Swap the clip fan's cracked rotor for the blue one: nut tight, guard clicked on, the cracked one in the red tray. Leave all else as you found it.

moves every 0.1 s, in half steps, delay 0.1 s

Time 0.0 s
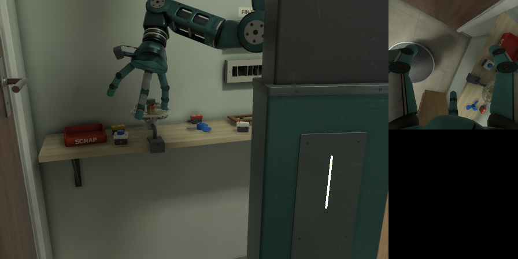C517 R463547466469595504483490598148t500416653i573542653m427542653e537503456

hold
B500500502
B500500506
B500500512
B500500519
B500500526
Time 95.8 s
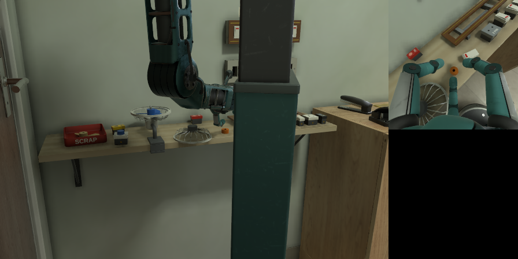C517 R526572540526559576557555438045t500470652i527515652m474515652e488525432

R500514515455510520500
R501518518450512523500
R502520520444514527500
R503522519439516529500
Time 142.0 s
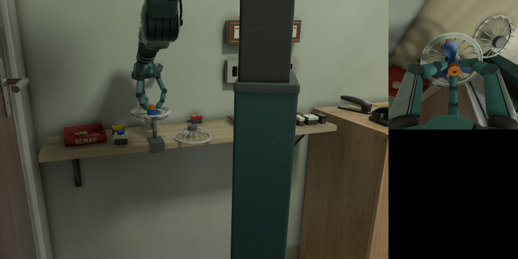C517 R460564541510599492555488417037t500474652i525514652m478513652e478497467

R501490498
R503470497503500499500
R519460490514494497500
R543470479533486494500
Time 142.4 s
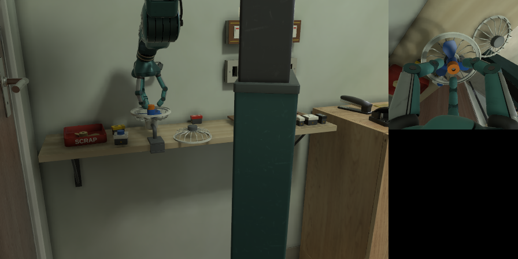C517 R461562541510599492555488417045t500469653i526515652m473515653e479498466

R566484466549480492500
R579494461556476490500
R575502464556476490500
R564510470549480492500
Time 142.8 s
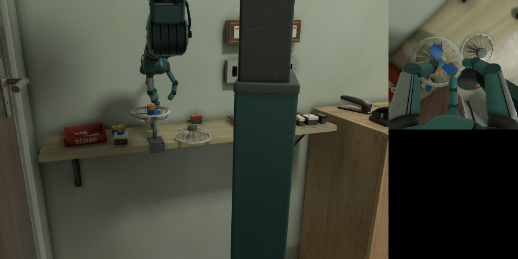C517 R472557536514596524565510425045t500469653i526515652m473515653e485505443

R555516477542482493500
R551518480540484492500
R549522481538486492500
R547522480535486493500
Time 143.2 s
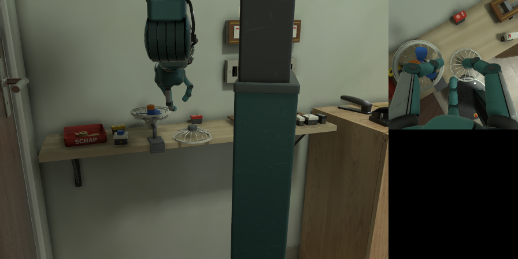C517 R484559531512582555575529441045t500469653i526515652m473515653e486505424

R544520481535486495500
R541518484533488494500
R532514489528490494500
R519506495517494496500
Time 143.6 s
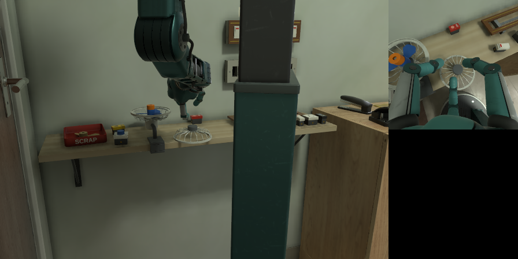C517 R494564528509566574581538456045t500469653i526515652m473515653e483505421

hold
hold
hold
hold
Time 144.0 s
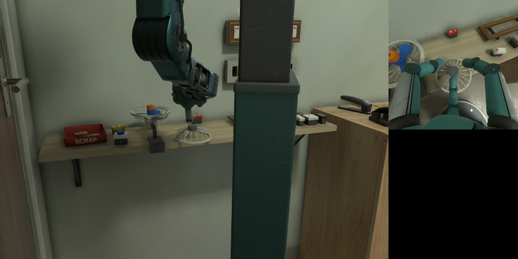C517 R496564527508560579583540461045t500469653i526515652m473515653e482505422

R499500502498500499500
R500506504487500501500
R501510509471500503500
R501514513455500505500
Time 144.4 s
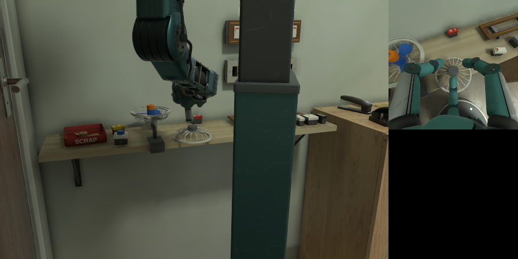C517 R496565527508563577583539460045t500469653i526515652m473515653e483505422

R501518518443500507500
R502522520437500507500
R502524520435500506500
R503526519435502506500
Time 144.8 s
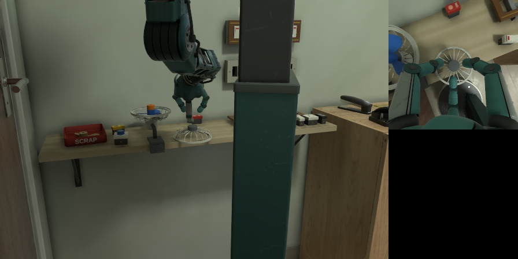C517 R496569530505587549582524449045t500469653i526515652m473515653e487506433

R502524516437502507500
R502524512450500506500
R501526507466500503500
R501530503482500501500
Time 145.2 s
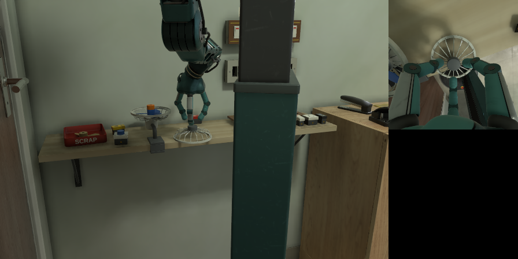C517 R497575533501600508581504442045t500469653i526515652m473515653e493502456

R500528500
R498518499
hold
R500500500
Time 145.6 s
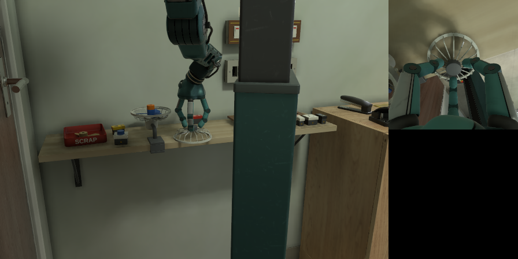C517 R497581532501600500581499442045t500469653i526515652m473515653e495499463

hold
hold
hold
R500500500t500505500i496497500m505497500
hold
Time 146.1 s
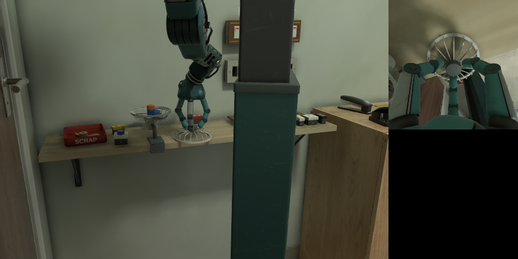C517 R497581533501600500581500442045t500469653i526515652m473515653e495499463

Rt500505500i496497500
Rt500505500i496497500m505497500
Rt500505500i496497500m505497500
Rt500505500i495497500m505497500
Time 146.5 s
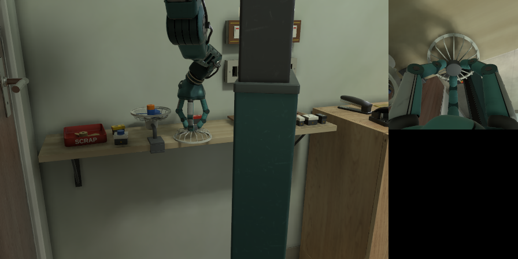C517 R497581533501600500581500442033t500476653i521512653m479512653e495499463

Rt500506497i492495496m508495496
Rt500520490i475486485m525486485
Rt500531480i462478469m538478469
Rt500534478i459477465m541476464
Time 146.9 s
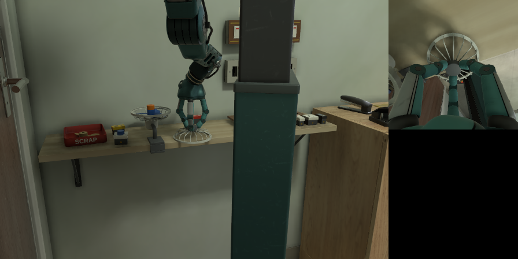C517 R497581533501600500581500442027t500479652i519511652m481511653e495499463

hold
hold
R500488500
R500468500
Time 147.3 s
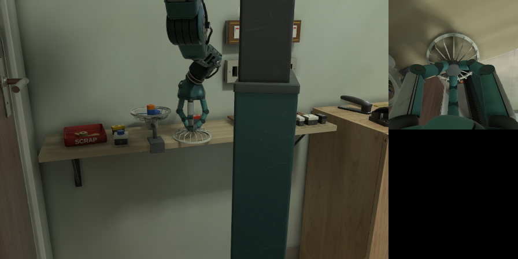C517 R497581533501600500581500442026t500480651i518510652m481511652e495499463

R500450500
R500442500
R500430500
R500418500
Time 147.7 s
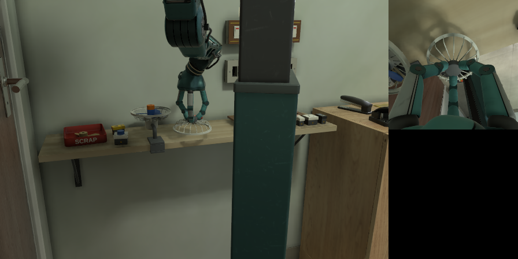C517 R497572533501600500581500442026t500480651i518510652m481511652e494500460

R491406501499502502500
R474400505
R448420511
R416458520
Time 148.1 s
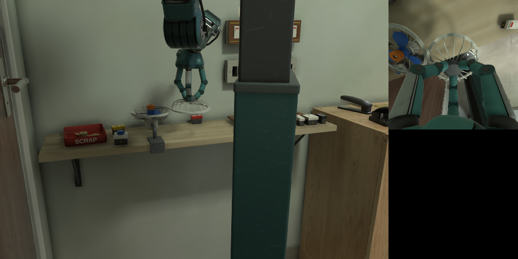C517 R495555533500600501581500441026t500480651i518510652m481511652e493501458

R392490525
R385506527498502499500
R393512523
R410516519
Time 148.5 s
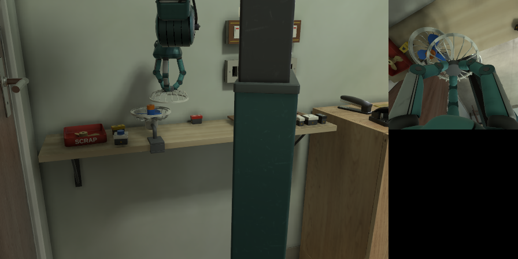C517 R477547537500600500581500441026t500480651i518510652m481511652e487500462

R438524514
R469532507
R491532501
hold
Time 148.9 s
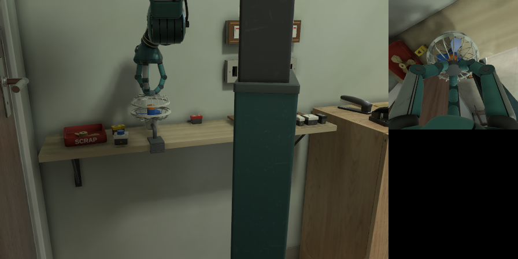C517 R460553541501600499580499440026t500480651i518510652m481511652e482498465

hold
R500500500502500501500
R501500498
hold
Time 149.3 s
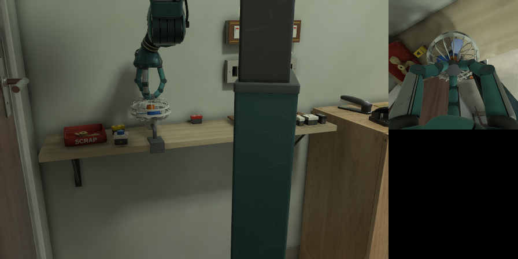C517 R460555541500600500580500440026t500480651i518510652m481511652e482498465

hold
hold
R502510501
R504518500
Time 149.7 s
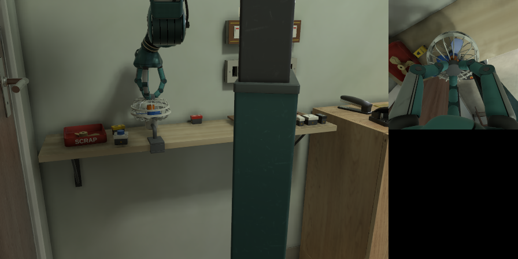C517 R460555541500600500580500441026t500480651i518510652m481511652e482499464

R503520499
R500518500t500532480i460478466m541477464
R500518500i460478466
R500520500i460478466m541477465
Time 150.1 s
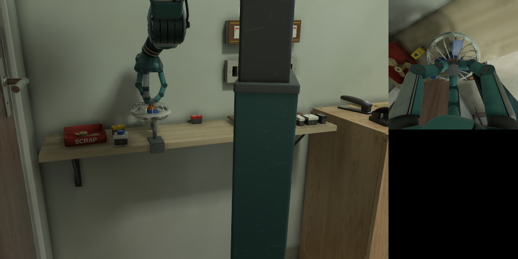C517 R461559541500600500580500441026t500480651i518510652m481511652e482499465

R503526499i460478466m541477465
R503532499t500533479m540477466
R500532500
hold
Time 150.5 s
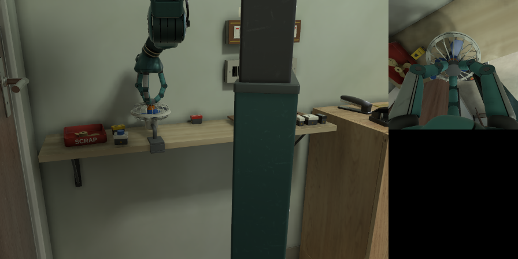C517 R460559540500600501580501440026t500480651i518510651m481511651e482498465

hold
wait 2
R502522501
R502512501
R502504501
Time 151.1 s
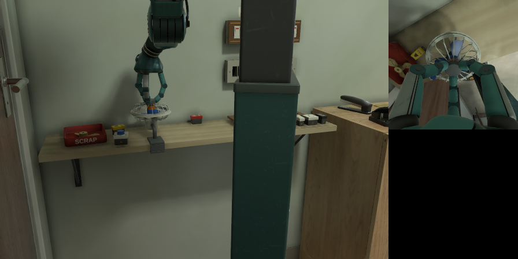C517 R460559540500600500580500440026t500480651i518510651m481511651e482498465

R503496499
R503494499
hold
hold
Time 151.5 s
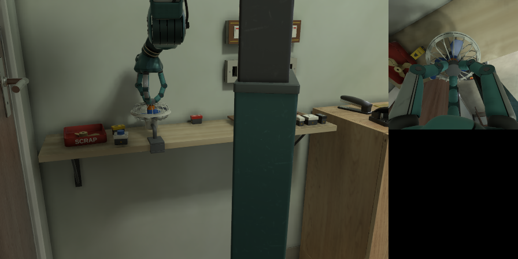C517 R460559540500600500580500441025t500480651i518510651m481511651e482499464

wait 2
Rt500518491i477487486m523487486
Rt500499500i499500500m501500500
Ri501500500m499500500
Rt500499500i501501500m499500500
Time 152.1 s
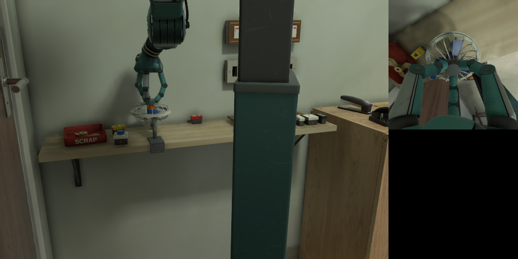C517 R461559540500600500580500441029t500478652i519511652m480511652e483499464

Rt500499499i501501499m499500499
Rt500499499i502501499m499501499
Rt500492500i507504500m492504500
Rt500484501i512507501m488507501
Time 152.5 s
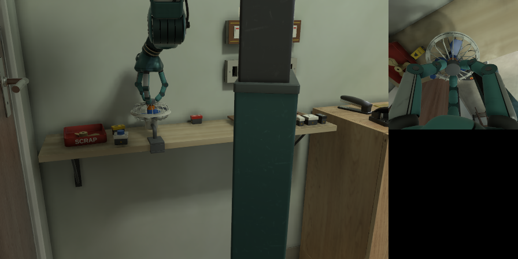C517 R461558540500600500580500440033t500475651i521512651m478512651e483499464

Rt500487501
Rt500493500
Rt500499500i503502500
hold
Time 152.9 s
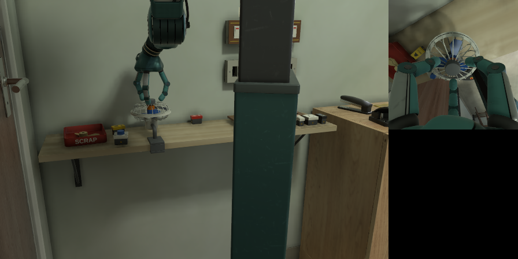C517 R461558540500600500580500440058t500462652i531518652m468519653e483499464

R500488500
R499466497502500501500
R501452492515494500500
R503452482536488502500
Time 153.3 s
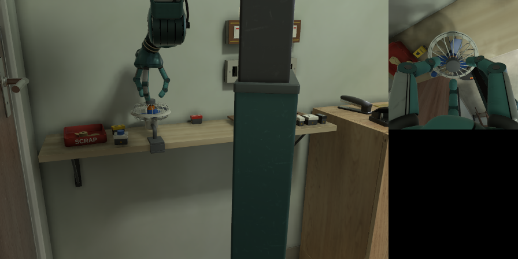C517 R461554540500600502581501441060t500462652i533519652m467519653e483499464

R505456472550482503500
R505458465557480504500
R505460465559480503500
R507462468561480503500
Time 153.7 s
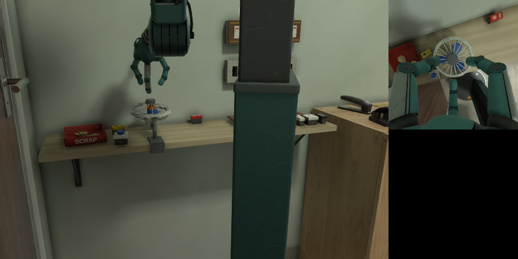C517 R462544536495593537587522456060t500462652i533519652m467519653e485504445

R508462471561480503500
R508462471559480505500
R506466474552484504500
R506476481540488501500
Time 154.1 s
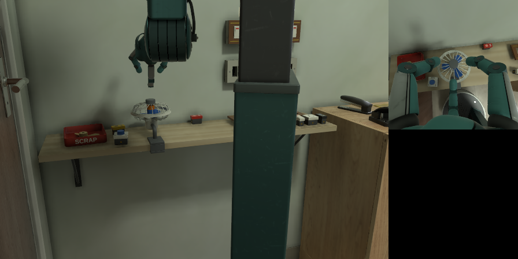C517 R462536531486573567591537479060t500462652i533519652m467519653e486505422

R505486489525492502500
hold
hold
hold
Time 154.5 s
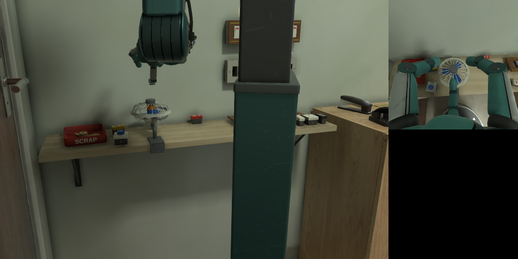C517 R463532528481557580591541492060t500462652i533519652m467519653e485504416

hold
hold
hold
hold
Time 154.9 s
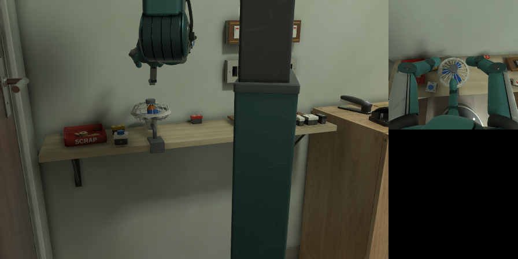C517 R463532529481558579591541492060t500462652i533519652m467519653e485504416

hold
hold
hold
hold
hold
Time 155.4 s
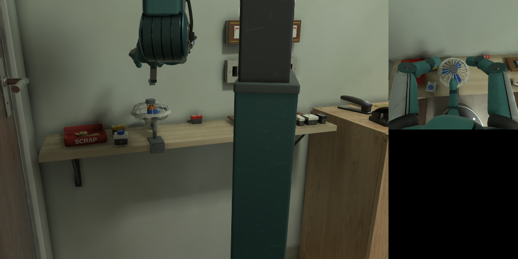C517 R463532529481558579591541492060t500462652i533519652m467519653e485504416

hold
hold
hold
hold
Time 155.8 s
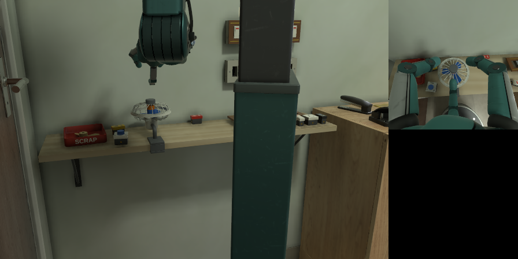C517 R463532529481558579591541492060t500462652i533519652m467519653e485504416

done
